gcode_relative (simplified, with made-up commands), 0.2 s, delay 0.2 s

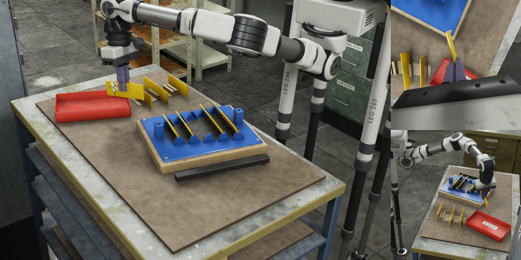R 693 -373 131, 8 16 -98, 98 15 10, 2. Base. Camera 1550 567 750, -67 -53 -52, -63 78 2

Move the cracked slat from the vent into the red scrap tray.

G91 G1 X4.3 Y-31.6 Z-1.0 A-0.2 B-6.4 C5.6 S0.4
